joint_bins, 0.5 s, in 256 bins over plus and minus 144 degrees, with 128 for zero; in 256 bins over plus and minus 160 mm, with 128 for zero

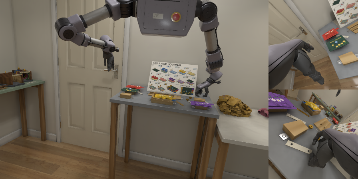R joints 22 25 55 58 -93 -112, 431 -397 21, 0 1 -100, -9 100 1, 16, tips 16 25 108, 23 68 110, 5 44 74, -11 40 66, -27 38 60. L joints -49 55 142 4 -55 53, 292 343 216, 0 0 -100, -100 0 0, 96, tips 15 12 123, 26 -105 124, 5 -106 125, -16 -106 122, -40 -102 103. Torso joints 757. Base. Camera -1025 68 400, 97 6 -24, 8 -99 7

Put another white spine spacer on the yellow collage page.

128 128 127 128 128 128 42 128 128 128 128 128 128 128 128 128 128 128 128 128 128 128 128 128 128 128 128 128 255 128 128 128 128 128 128 128 128 128 128 128 128 128 128 128 128 128 128 128
